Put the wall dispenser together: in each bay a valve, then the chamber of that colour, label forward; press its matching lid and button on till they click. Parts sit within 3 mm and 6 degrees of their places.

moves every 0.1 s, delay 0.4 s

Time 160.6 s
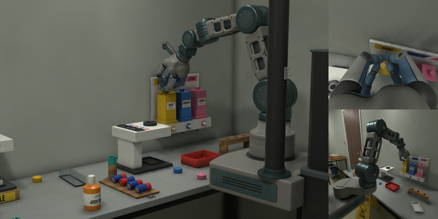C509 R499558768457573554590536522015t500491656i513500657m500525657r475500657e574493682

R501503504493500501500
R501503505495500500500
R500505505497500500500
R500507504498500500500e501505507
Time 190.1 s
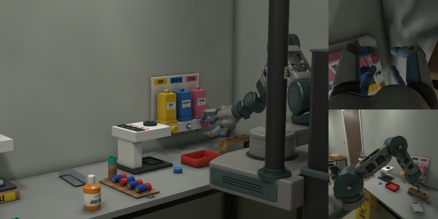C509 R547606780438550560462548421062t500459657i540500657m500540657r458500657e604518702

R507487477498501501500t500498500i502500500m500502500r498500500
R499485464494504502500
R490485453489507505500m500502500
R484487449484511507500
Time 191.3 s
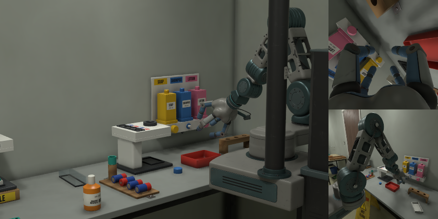C509 R539595740446564554432505427066t500457657i543500658m500543657r457500657e599496674

R471508453482521507500
R470513455483522506500
R470515457483521506500e471505501
R472518461486518505500e467503506
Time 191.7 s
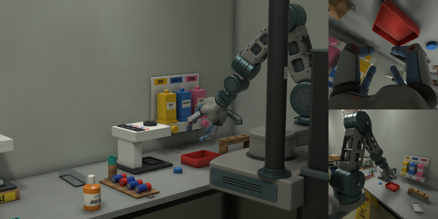C509 R529596719454574549415480452067t500457657i543500658m500543657r457500657e597493659

R475520468490514503500e464504505
R482519477494508502500e469507502
R489515485498504501500
R496509493
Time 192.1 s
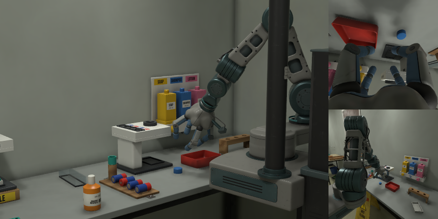C509 R518601699462582543408464486067t500457657i543500658m500543657r457500657e588494656

R498504497
hold
hold
R500500500
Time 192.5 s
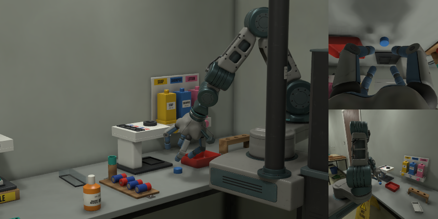C509 R511608691465584541408462499067t500457657i543500658m500543657r457500657e575496657

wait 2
R498502502
R496505505499500500500
R493511509
R491517511
R493520508e476509508
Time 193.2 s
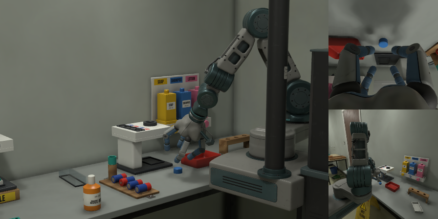C509 R511609690465584542408462499067t500457657i543500658m500543657r457500657e574496657

R495519505e476508507
R497516503e481507504
R499513501t500505500i494500500m500494500r506500500
R500508500t500512500i488500500m500488500r512500500
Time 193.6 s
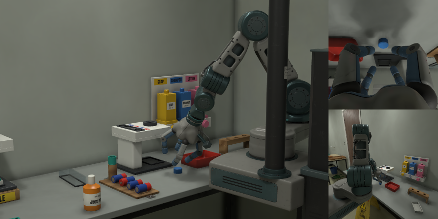C509 R508614693465584541408462499067t500457657i543500658m500543657r457500657e569499659

R500505500t500512500i488500500m500488500r512500500
Rt500512500i488500500m500488500r512500500
Rt500499500i501500500m500488500r512500500
Rm500488500r512500500
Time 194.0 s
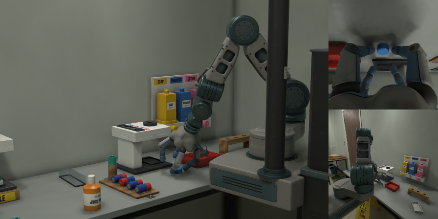C509 R507621695465584541408462499064t500458657i542500658m500542657r458500657e560502661

Rm500488500r512500500
Rm500488500r512500500
Rt500507498i489500497m500493496r507500496
Rt500514495i478500492m500487490r513500490
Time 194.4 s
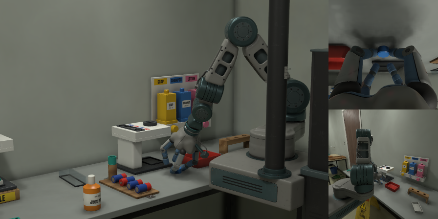C509 R507622695465584541408461499040t500467658i533500658m500527658r473500658e560503661

Rt500519492i471500487m500482485r518500485
Rt500516494i476500490m500489492r512500492
Rt500509497i485500494m500498498r502500498
Rt500507499i488500496m500502501r499500501
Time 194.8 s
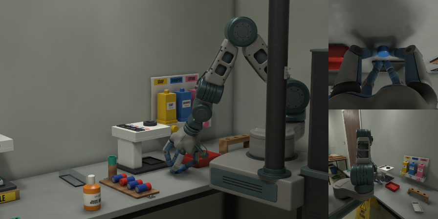C509 R507622695465584541408462499028t500467657i533500657m500513657r486500657e559503661

Rt500507498m500501500r499500500
hold
hold
R500497501t500513495i480500492m500492496r508500496
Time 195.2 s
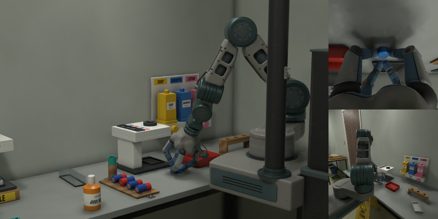C509 R507622695465584541408462499022t500469656i532500657m500510652r490500652e559503661

R501492501501500501500t500517493i473500488m500486492r514500492
R501479501500502502500t500517493i473500487m500486492r514500492
R501465501498506504500i473500487
R503457503495516509500t500519492i470500485m500486490r515500490
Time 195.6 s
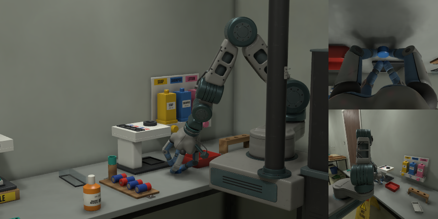C509 R507622695465584541408462499025t500468657i532500657m500512653r488500653e559503661

R506456506492525515500t500522490i465500481m500481486r519500486
R508460510490530519500t500526487i460500476m500476482r524500482
R509465513490532521500t500529485i456500472m500473478r527500478
R512470517489532522500t500531482i452500466m500469473r531500473
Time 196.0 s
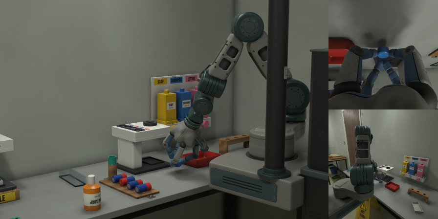C509 R507616695464583541409460501021t500469657i531500657m500509652r490500652e567498660

R515474520488531522500t500534480i448500460m500466468r534500468
R519480525488530522500i448500461m500467469
R520486528488530523500t500532482
R521493529488529523500
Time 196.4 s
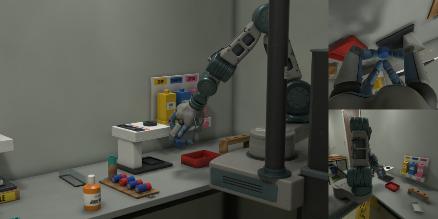C509 R510596699461580546432441544019t500470656i531500657m500508651r491500651e583493659

R522498531488529524500
R521503531487528524500
R520507531486528525500
R518509531486527525500
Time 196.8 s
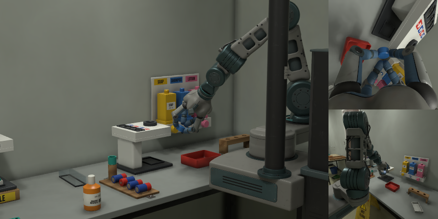C509 R517587709457575551480438576017t500471655i531500657m500508651r491500651e594491657

R518512531486527526500
R517514531486526526500
R515515531486525526500
R513516531486525527500i448501460
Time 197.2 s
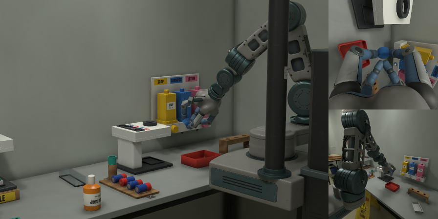C509 R526588723454569555534456583017t500471655i531500657m500508651r491500651e597491658

R511517531485525527500
R509518532485524528500
R506519532485522527500
R501519534486519524500e495524531
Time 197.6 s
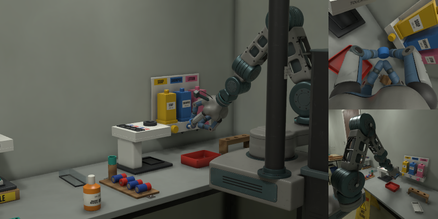C509 R532593736451564559574494567017t500471655i531500657m500508651r491500651e595495665

R496518534489516520500e493524529
R493514528493510513500i448501459e492520524
R492509519497504506500e494513516
R494504510i448501459
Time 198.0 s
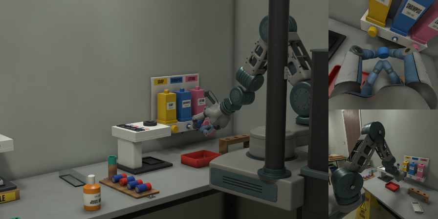C509 R536601750448558563585539534017t500471655i531500657m500508651r491500651e593502678

R497502504t500530484i450501463m500469472r532500472
Rt500525488i456502470m500475479r526500479
R500500500500500500500t500519492i462502478m500481486r520500486
Rt500514495i470502484m500488492r513500492
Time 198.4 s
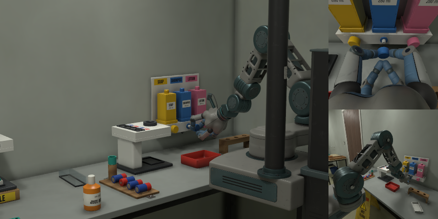C509 R534606761447555565579559515017t500471655i531500657m500508651r491500651e590510688

Rt500513496i471502485m500489493r511500493
Ri471502485
Ri472502486
Rt500516493i473502486
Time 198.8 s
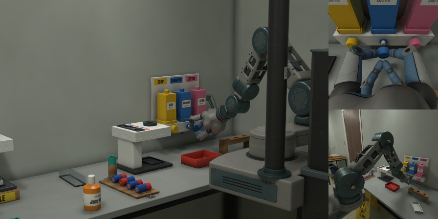C509 R533607763447554565579559515018t500471656i531500657m500508651r491500651e590511689

R499500500i473502487
R498499501501502500500i473502486
R496498503501502501500t500516494i473502487
R494498505501502501500i473502487
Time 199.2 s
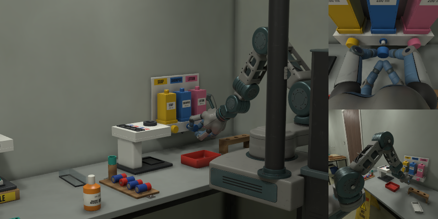C509 R533607763447554565579559515022t500468657i530500657m500509651r490500652e590511689

R495498507501502501500i473502487
R494499507i473502487
R494499507500501500500i473502487
R495500507i473502487
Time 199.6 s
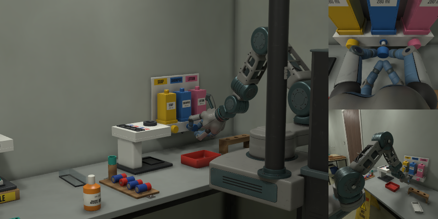C509 R532607764448554566579560514021t500468657i530500657m500509651r490500652e588511689

R495500507i473502487
R493500508i473502487
R492500509t500518493i471502485m500486491r515500491
R490499511t500522490i465501480m500481486r519500486
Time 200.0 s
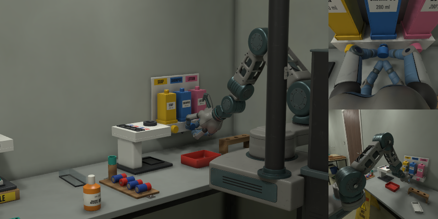C509 R529606767449553568579560513022t500468657i530500657m500509651r490500652e586512690

R489499513t500526487i462500478m500477482r524500482
Rt500529485i458500473m500473478r528500477
R490499511t500532483i454500468m500470474r531500473
Rt500534480i450500463m500466469r534500468
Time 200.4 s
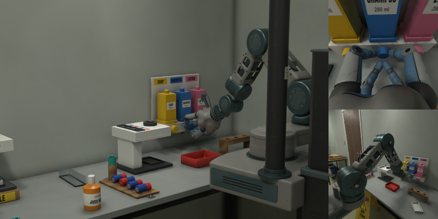C509 R528606769449553568579560512021t500469657i530500657m500509651r490500652e585513691

hold
R491499510m500467469
R494499506
R498499501t500527487i460500475m500474478r527500478
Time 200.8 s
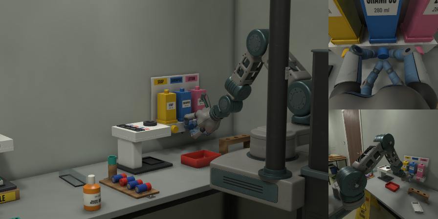C509 R528606769449553568579560512019t500470655i530500656m500508651r491500651e585513692

R499499500t500509497i485500494m500490494r510500494
R499499499t500499500i501500500m500501500r499500500
R499499499t500497500i503500500m500503500r497500500
Rt500496500i504500500m500504500r496500500
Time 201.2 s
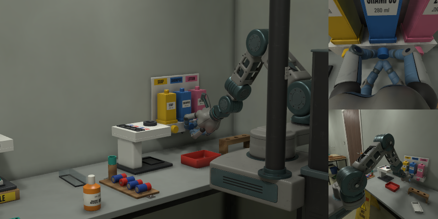C509 R528606769449552568579560512018t500470655i530500656m500508651r491500651e585513692

R499498499t500488500i511500500m500523503r478500503
R501499497t500486501i512500500m500525504r476500504
R504499494t500491502i508500501m500522505r479500504
R505498494t500495502i500500501m500513503r488500503
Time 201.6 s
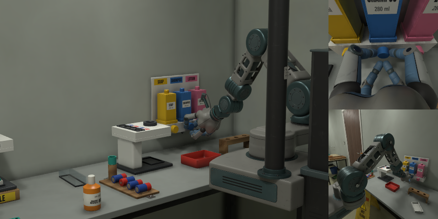C509 R528607769449553568579560512025t500467656i533500657m500511652r488500652e585513691

R504499496t500502501r493500502
Rt500505500i497500500m500504501r496500501
hold
Rt500503500
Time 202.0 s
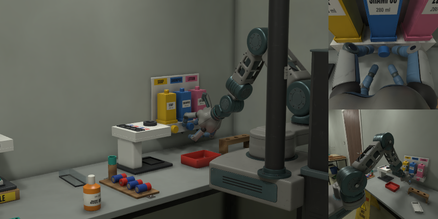C509 R529606767449553568579560513062t500454657i544500657m500535656r465500656e585512690

hold
R501498498
R503497496
R508490488
R513480478
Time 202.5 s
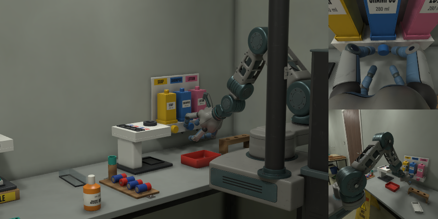C509 R530606766449553568579560513063t500459657i541500657m500540658r460500658e586511690

R515469469t500488500i511500500m500512500r488500500e521475462
R513463465t500477500i523500500m500524500r476500500
R508459465t500474500i527500500m500527500r473500500
R505456466
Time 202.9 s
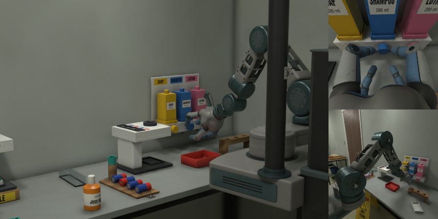C509 R531604764449553568579560513062t500459658i541500657m500540658r460500658e588509687

R503457468
R503459471
R502467477
R502476483
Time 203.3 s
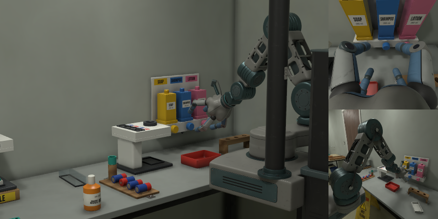C509 R537589751449552568579560513102t500438658i560500658m500560658r440500658e597498670

R501485489
R501493495
R500497498
hold
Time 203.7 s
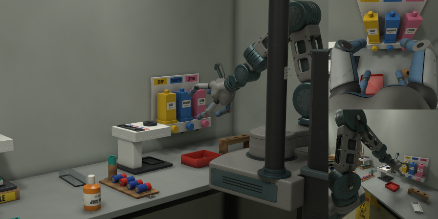C509 R538572738449553568579560513119t500431658i570500657m500569658r431500658e607491653

hold
hold
hold
hold
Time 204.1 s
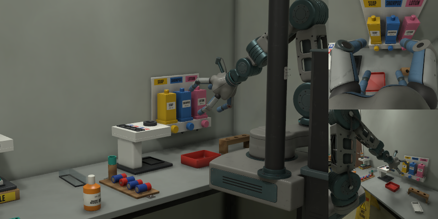C509 R539568735449553568579560513119t500431658i570500657m500569658r431500658e611490649

hold
hold
hold
hold
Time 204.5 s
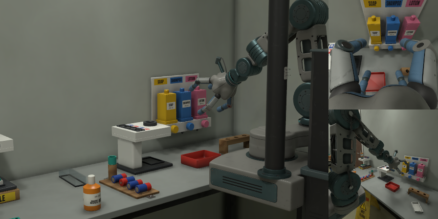C509 R539568735449553568579560513119t500431658i570500657m500569658r431500658e611490649

hold
hold
hold
hold
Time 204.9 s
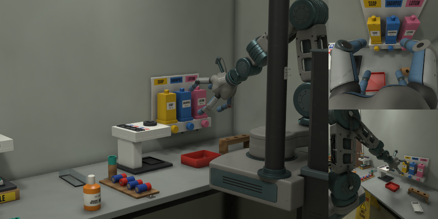C509 R539568735449553568579560513119t500431658i570500657m500569658r431500658e611490649

done
